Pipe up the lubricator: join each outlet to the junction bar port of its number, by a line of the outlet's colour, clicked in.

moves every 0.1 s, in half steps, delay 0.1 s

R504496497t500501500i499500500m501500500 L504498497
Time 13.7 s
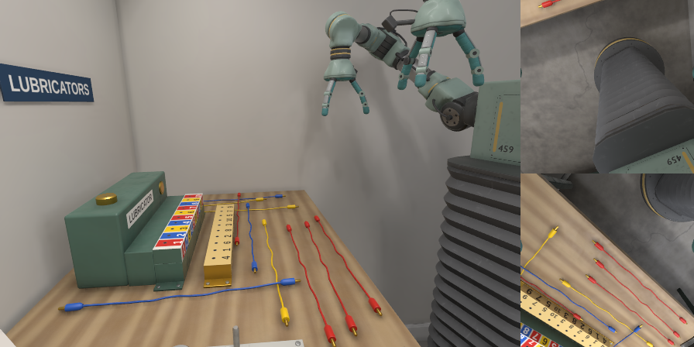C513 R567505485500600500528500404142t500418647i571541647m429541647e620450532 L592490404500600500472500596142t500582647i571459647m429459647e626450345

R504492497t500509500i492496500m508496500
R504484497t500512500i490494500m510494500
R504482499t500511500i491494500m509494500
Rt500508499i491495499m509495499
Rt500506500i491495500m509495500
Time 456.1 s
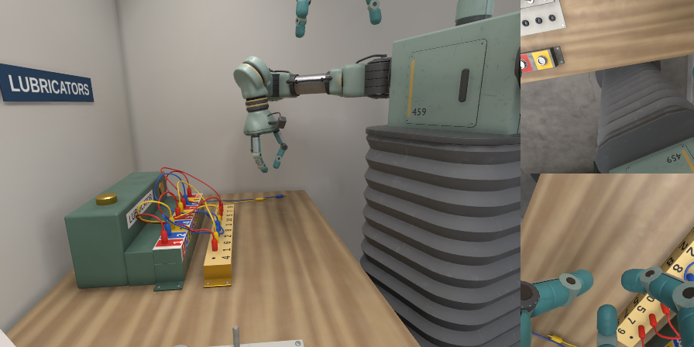C513 R509539448514599501401514492028t500478647i519511647m481511646e517485515 L533464386500600500461500592142t500582647i571459647m429459647e573425332

R504496497
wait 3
B500501502
B502508512
B505519526
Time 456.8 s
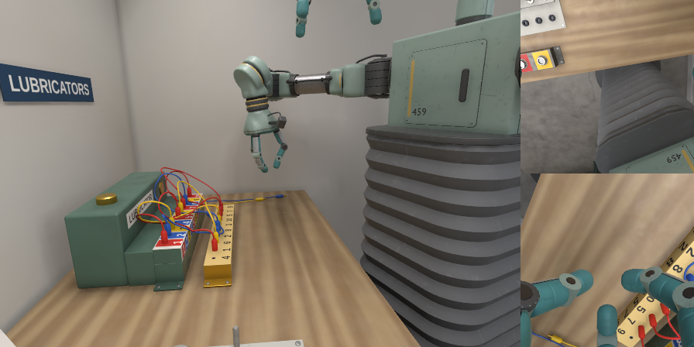C513 R509539448514599501401514492028t500478647i519511647m481511646e516484513 L533464386500600500461500592142t500582647i571459647m429459647e574425330

B507526536
B506523531
hold
hold
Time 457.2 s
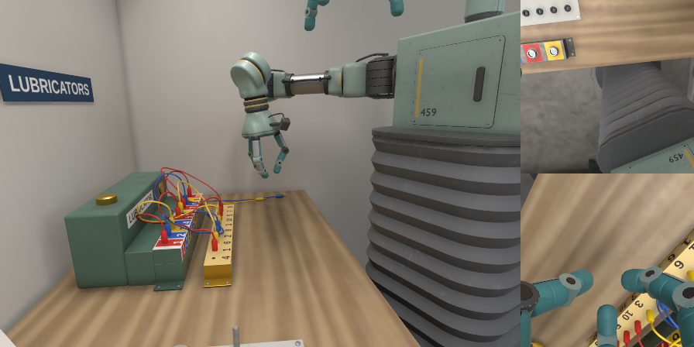C513 R509539430514599503402514484028t500478647i519511647m481511646e510484497 L537464370500600500454500589142t500582647i571459647m429459647e582425319

R500502526496500501500
hold
R499500510
hold
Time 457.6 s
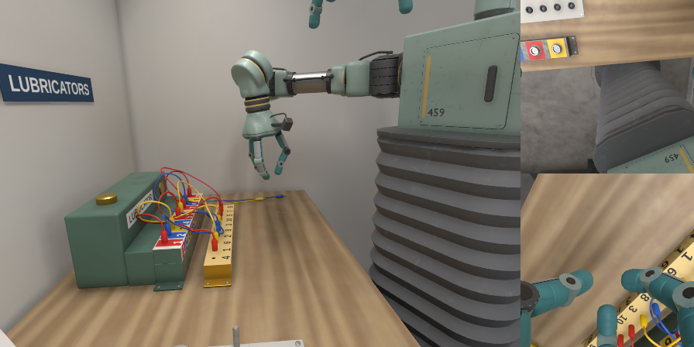C513 R509540430514599502402514484028t500478647i519511647m481511646e512485498 L538464371500600500454500589142t500582647i571459647m429459647e582424320

hold
hold
hold
hold
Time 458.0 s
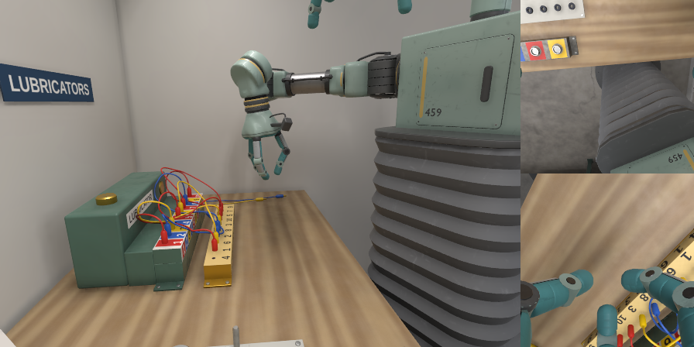C513 R509539428514599503402514483028t500478647i519511647m481511646e511485496 L538464368500600501453500588142t500582647i571459647m429459647e583425318

hold
hold
R497502521
R490506542
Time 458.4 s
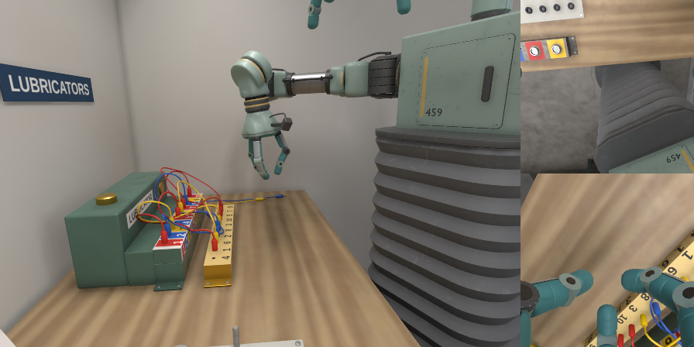C513 R509539430514599502402514484028t500478647i519511647m481511646e511485498 L538464371500600500454500589142t500582647i571459647m429459647e582425319

R481512578501498494500
R475516605502496488500
R469522632505494481500
R464526645507492477500
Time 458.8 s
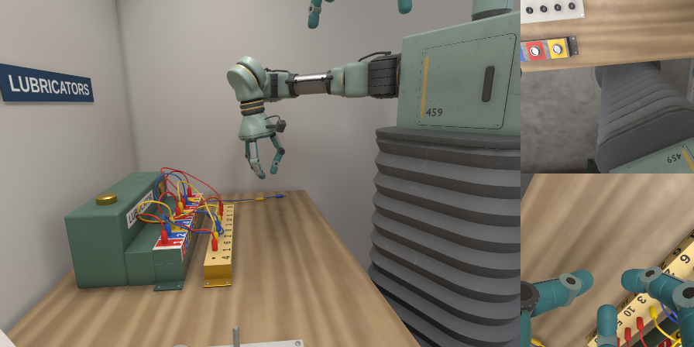C513 R505542443518598503403518482028t500478647i519511647m481511646e519486509 L538464369500600500454500589142t500582647i571459647m429459647e582425319

R461528651506492475500
R459528649508490473500
R459526649508490471500
R461526649510490470500
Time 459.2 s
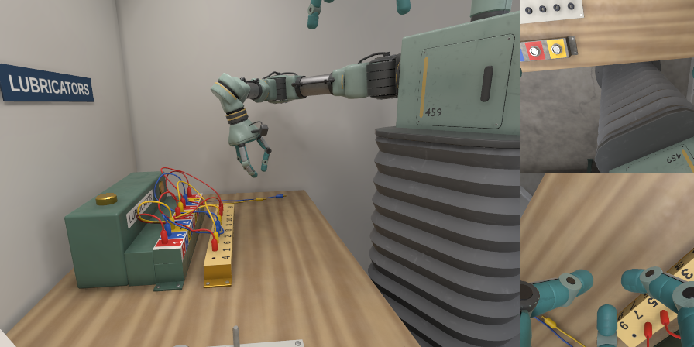C513 R500546466531595506407531479028t500478647i519511647m481511646e526487517 L538464370500600500454500589142t500582647i571459647m429459647e582425319

R461526649512490468500
R461528651512490470500
R463532651512488470500
R465538649512490472500
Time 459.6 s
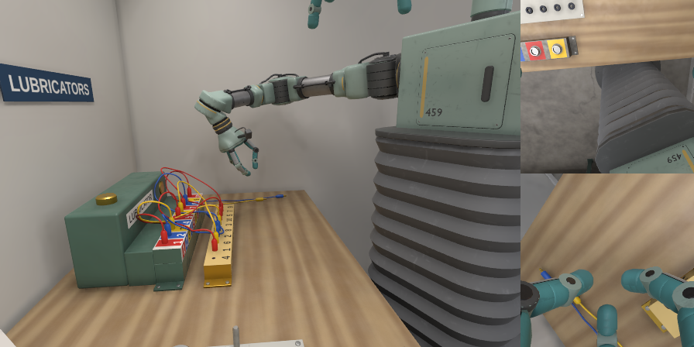C513 R494551491548587513416549476028t500478647i519511647m481511646e527488518 L538464370500600500454500589142t500582647i571459647m429459647e583425319

R471550638512490474500
R478562624511490476500
R492578598509490480500
R506588570508492485500
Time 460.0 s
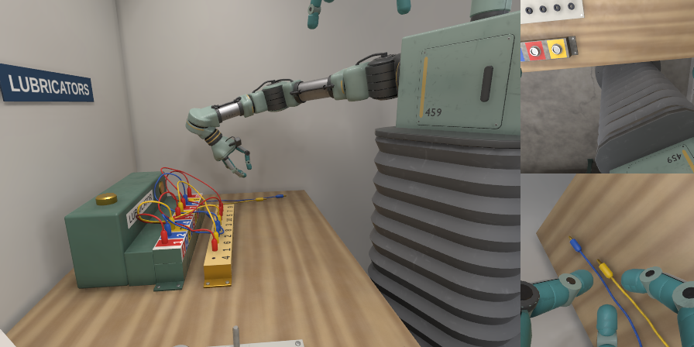C513 R489561519562576521429565474028t500478647i519511647m481511646e520497509 L538464370500600500454500589142t500582647i571459647m429459647e583425319

R516586540506494489500
R519574519
R515546506504498497500
R510522501
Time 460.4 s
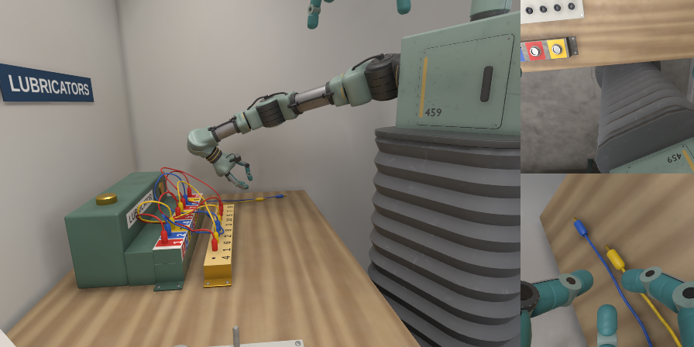C513 R491573526566571524434571474028t500478647i519511647m481511646e517506503 L538464370500600500454500589142t500582647i571459647m429459647e583425318

hold
hold
hold
hold
hold
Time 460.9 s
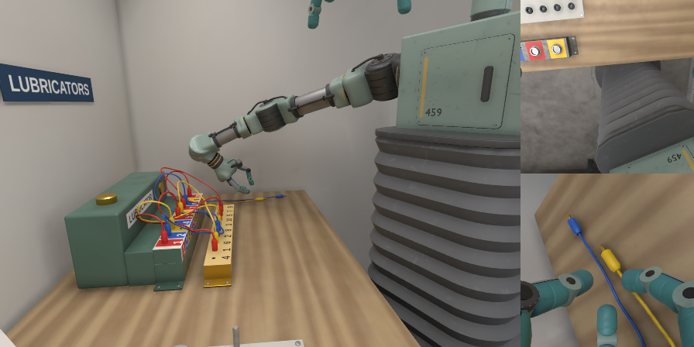C513 R491577526567570525434571475028t500478647i519511647m481511646e517508501 L538464370500600500454500589142t500582647i571459647m429459647e583425319

R505494495
hold
hold
R506494497
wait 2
R521504503t500503500i498499500m502499500
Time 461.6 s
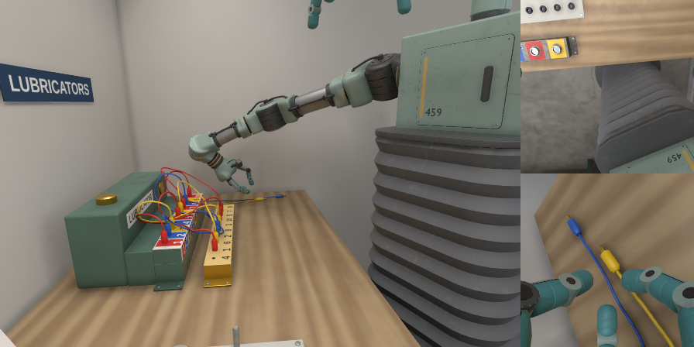C513 R491576526566570525434571475028t500478647i519511647m481511646e517508502 L538464370500600500454500589142t500582647i571459647m429459647e583425319

R536514511t500504498i495498498m504498498
R551528519t500512495i485492493m514492493
R556536522t500504498i496497498m504498498e529498536
R549542519t500508497i490494495m510494495
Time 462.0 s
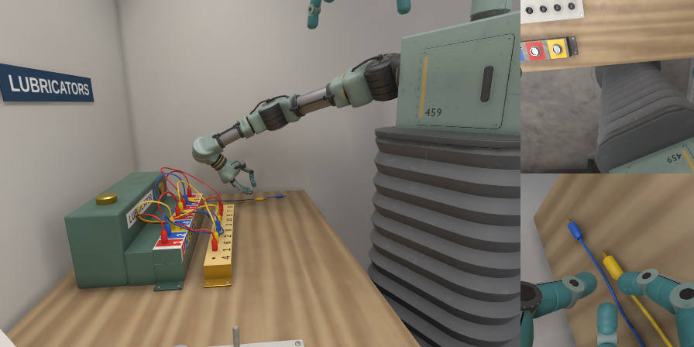C513 R497580528566570525434571475010t500486644i511506643m489506643e522507508 L538464370500600500454500589142t500582647i571459647m429459647e583425319

R536542513500500502500t500494503i507504504m493504504
R521538505
R512528500
R508516499
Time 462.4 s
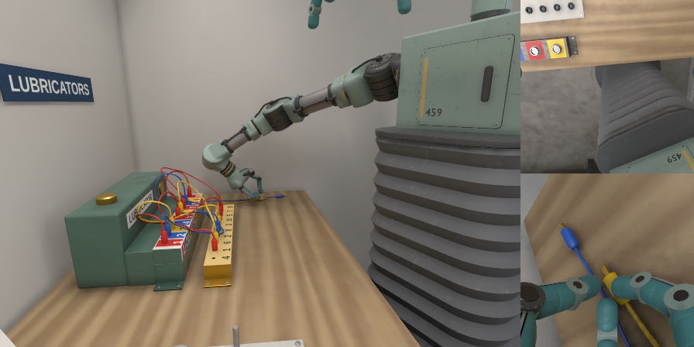C513 R502587530566571526434571475016t500483645i513508645m486508645e524508510 L538464370500600500454500589142t500582647i571459647m429459647e583425319

Rm499501501
hold
hold
Ri502503501m499502501
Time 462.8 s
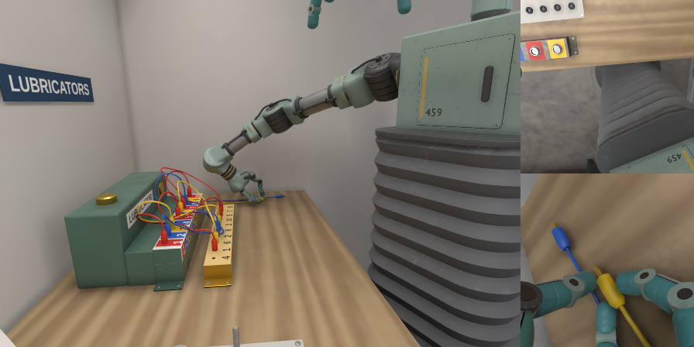C513 R502589530566571526434571475021t500481646i516508646m483508646e524510509 L538464369500600500454500589142t500582647i571459647m429459647e583425319

Rm499503501
Rt500502501i490495500m510496501
Ri483491492m517491492
Rt500502500i485492492m515493492
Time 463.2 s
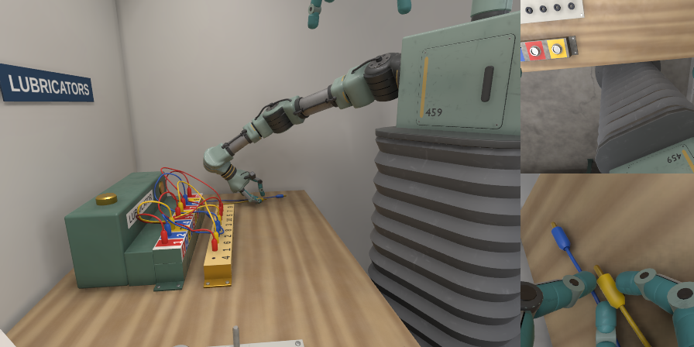C513 R502589530566571525434571475016t500482647i513506646m487506647e524510509 L538464370500600500454500589142t500582647i571459647m429459647e582425319

Ri487497492m512497492
Rt500500499i488501494m511501494
Rm511502495
Rt500500499i488500495
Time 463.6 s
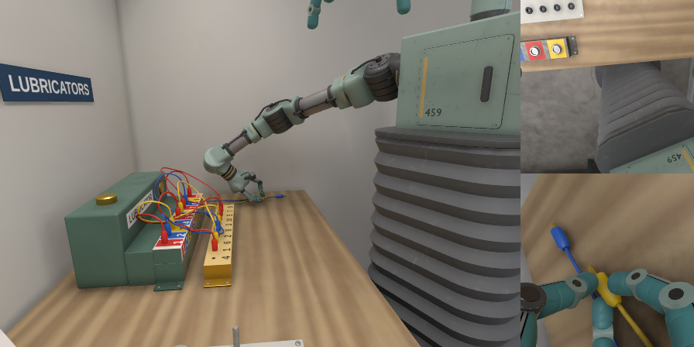C513 R503589530566571525434571475012t500483646i512503645m488503645e524510509 L538464370500600500454500589142t500582647i571459647m429459647e583425319

Ri488499495m512499495
hold
hold
hold
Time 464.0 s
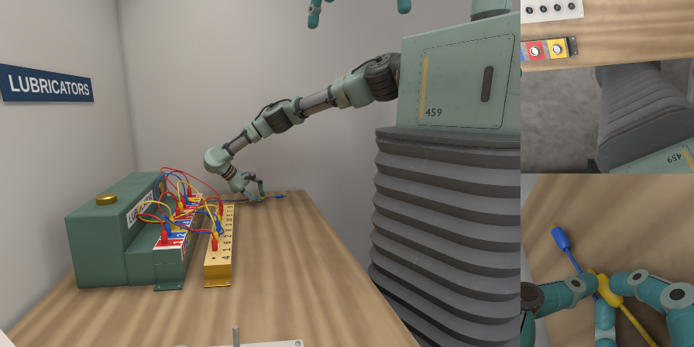C513 R503589530566571525434571475013t500483646i512503645m488505645e524510509 L538464370500600500454500589142t500582647i571459647m429459647e583425319

hold
Rt500500501i487496495m513495495
Ri481492488m519491488
Rm519492487
Ri481496488m518495488
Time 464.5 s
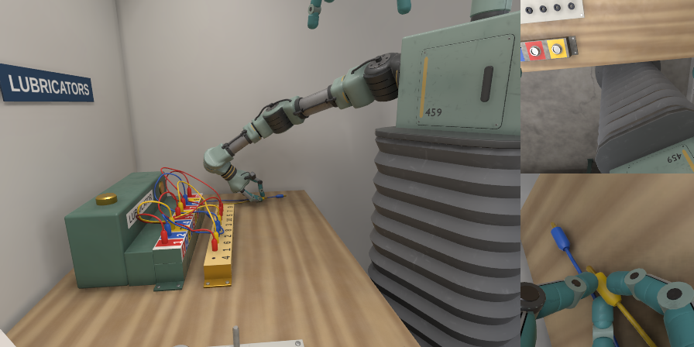C513 R503589530566571525434571475012t500482647i512500644m488501644e524510509 L538464370500600500454500589142t500582647i571459647m429459647e583425319

Rm518497490
Rt500502499m517498490
Rt500503499i481499490
hold
